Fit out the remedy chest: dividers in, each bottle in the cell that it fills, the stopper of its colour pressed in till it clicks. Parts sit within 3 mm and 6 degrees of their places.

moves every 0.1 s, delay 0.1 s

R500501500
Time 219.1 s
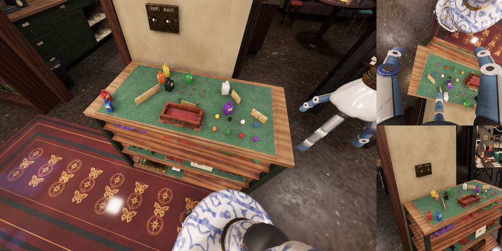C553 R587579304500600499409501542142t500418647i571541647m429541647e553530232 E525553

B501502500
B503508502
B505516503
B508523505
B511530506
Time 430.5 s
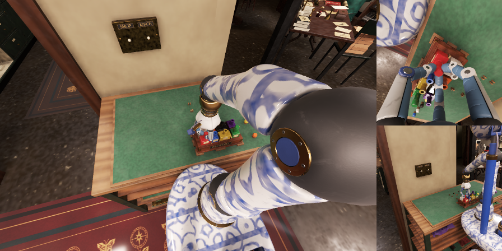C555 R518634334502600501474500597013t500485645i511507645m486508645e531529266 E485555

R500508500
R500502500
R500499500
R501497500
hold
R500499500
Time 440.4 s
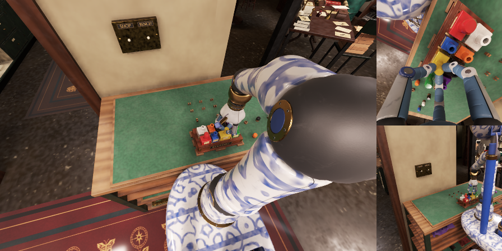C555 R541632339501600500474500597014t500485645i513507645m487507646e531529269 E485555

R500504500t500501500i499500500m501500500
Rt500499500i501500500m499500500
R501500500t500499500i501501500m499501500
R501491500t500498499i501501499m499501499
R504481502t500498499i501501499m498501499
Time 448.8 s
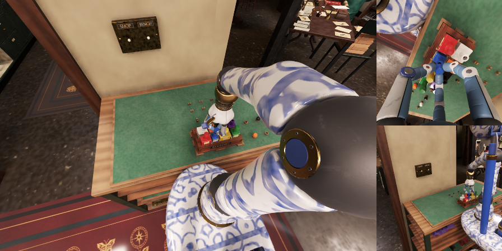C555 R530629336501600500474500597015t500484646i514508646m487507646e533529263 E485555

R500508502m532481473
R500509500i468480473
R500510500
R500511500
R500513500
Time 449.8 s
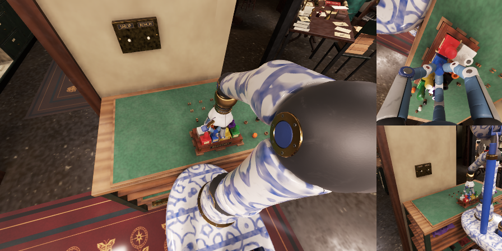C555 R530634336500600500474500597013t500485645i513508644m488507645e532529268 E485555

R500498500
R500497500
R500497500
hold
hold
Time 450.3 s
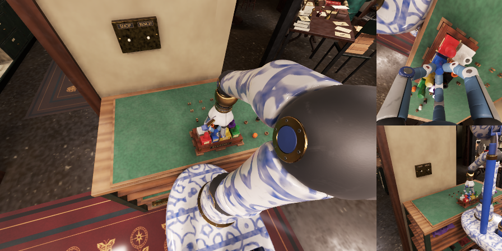C555 R530632336501600499474501597014t500485645i513508645m488506645e532529266 E485555

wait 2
R500502500t500514493i482490490m518490489
R500504500t500501500i499500500m501500500
Rt500499500i501500500m499500500
R500500500t500499500i501501500m499501500
R500491500t500498499i501500499m499501499
R503482501i501500499
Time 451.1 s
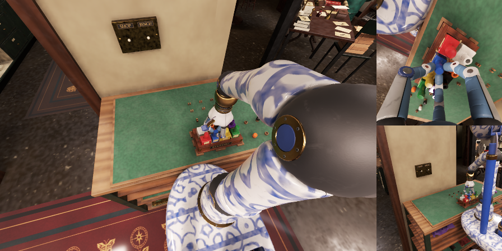C555 R530633336501600499474501597019t500482646i515509646m486508646e532529267 E485555

R516483507500501500500i501500499
R530489515500504500500t500498501i502501501m496502501
R541494521499508500500t500498501i502501501
R547497524500512500500t500498501i502501501m496502501
R551499525500518500500
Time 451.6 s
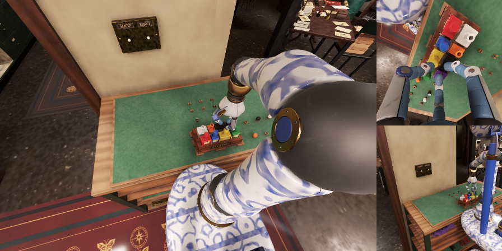C555 R541625342500600499480501598023t500480646i517510646m483509646e532529269 E485555

R553500526500522499500t500499500m499501500
R554502527501524499500
R554502526501524499500
R554502526500524499500
R554503527501524499500
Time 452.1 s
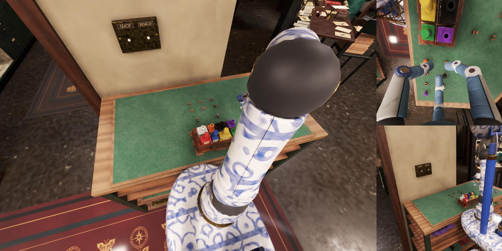C555 R570624356499600499520501598026t500479646i518510646m481510646e531532292 E485555

R554506527501524499500e513521547
R552510525501524499500e517525546
R545515523501520499500
R538518519501516499500
R531522515501512499500
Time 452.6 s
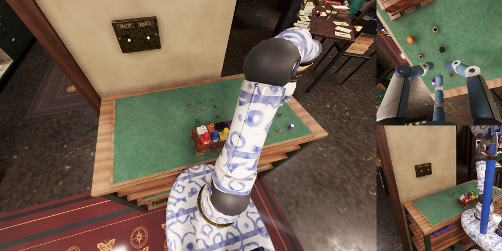C555 R598628369499600499559501581026t500479646i518510646m481510646e540544317 E485555

R523526511501508499500
R516529508501505499500
R511531505501503499500
R505529503
R502524501
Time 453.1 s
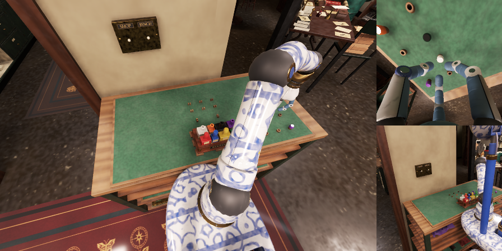C555 R610641375500600500570500571026t500479646i518510646m481511646e549555328 E485555

R500514500500500500500
hold
hold
hold
hold
R500508500t500497500i503502500m498501500
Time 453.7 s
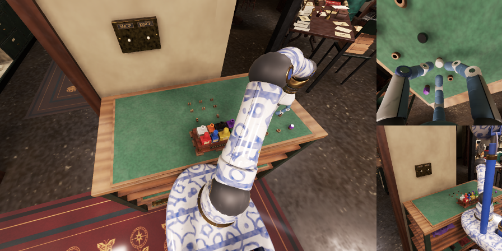C555 R611648375500600500571500571026t500479646i518510646m481511646e550557330 E485555

R500515501
R500517501
R500516500m499501500
R500510499
hold
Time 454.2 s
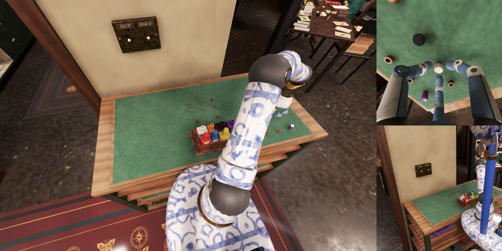C555 R611654376500600500570500571032t500476646i521512646m480512646e551559332 E485555

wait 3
Rt500504500i497498500m504498500
hold
Rm504498500
Rt500504500i497498500m504498500
Rt500504500i497498500m504498500
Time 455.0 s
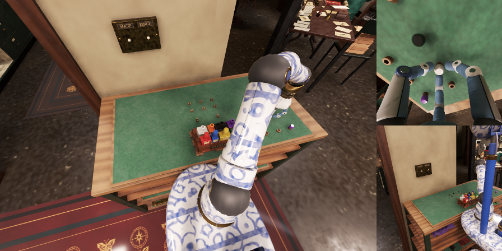C555 R611655376500600500570500571025t500479646i519511646m483510646e551559332 E485555

Ri497498500m504498500
Rt500504500i497498500m504497500
Rt500499501i497498501m500499500
Rt500501500i499500500m502499499
Rt500506497i493496496m509495495
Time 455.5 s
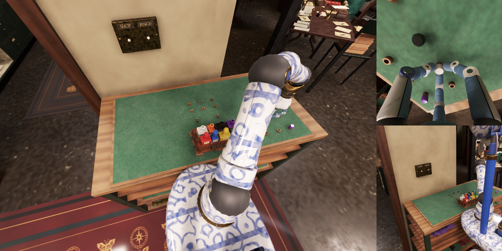C555 R611655376500600500570500571018t500483647i516509647m486509647e551559332 E485555

Rt500512494i487492492m516491491
Rt500510495i488493493m514492492
R500495500
R499485500
R498475500
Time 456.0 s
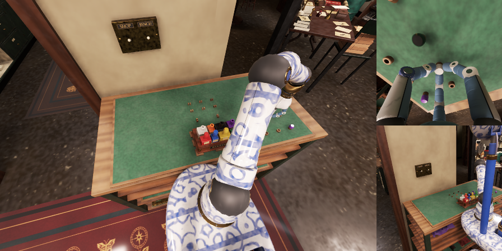C555 R611654375500600500570500571016t500484646i514508646m487508646e551559331 E485555

R496469499
R493467498
R489469496t500510495i487493493
R484471494
R479474493
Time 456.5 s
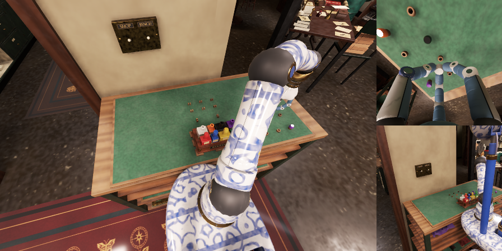C555 R608637375500600500571500571016t500484646i514508646m487508646e547552326 E485555

R470477490t500511495i485492492m515491492e477481481
R460480486t500510496i487493493m513492493
R450484483t500511495i485492492m515491492
R444490481t500513493i484491490m517490490
R443496480i483491490m518489489
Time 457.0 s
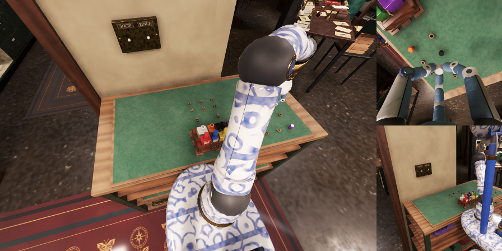C555 R588624368500600501570499571015t500484646i514508646m487508646e534540312 E485555

R442499480
R441501480
R441502480
R441502480
R441501480
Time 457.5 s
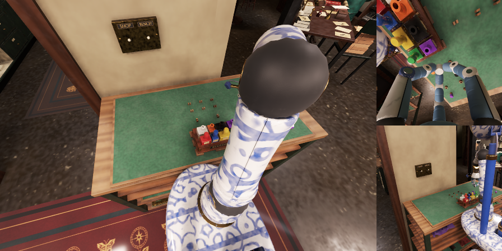C555 R557623357501600501570499571015t500485646i514508646m487508646e528530287 E485555

R442502480
R444503481
R450504483
R458506486
R468509490
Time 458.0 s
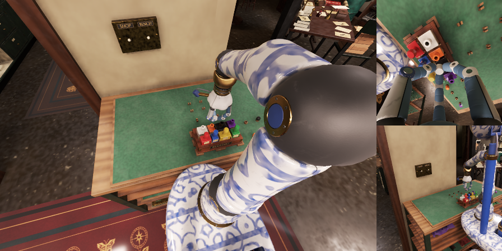C555 R526624347501600501570499571015t500485646i514508646m487508646e532529272 E485555

R479513493
R488512496t500511495i486492492m515491492
Rt500509496i488493493m512493493
hold
hold
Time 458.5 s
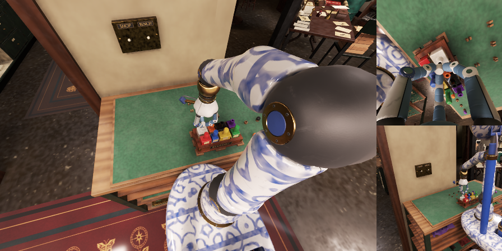C555 R516628343501600500570499571015t500484646i514508646m487508646e531529273 E485555

hold
hold
R501504501t500515493i482490489m518489489
R501508502499500500500t500519490i477487485m523486484
R501509501t500519489i476487484m524486483
R500509501
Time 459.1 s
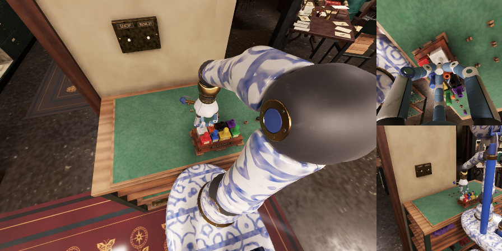C555 R516630344500600500570500571015t500485646i514508646m487508646e530529274 E485555

R500510500
R500511500
R500512500
R500515500t500521488i474485481m526484481
R500515500t500523486i471483478m530482476
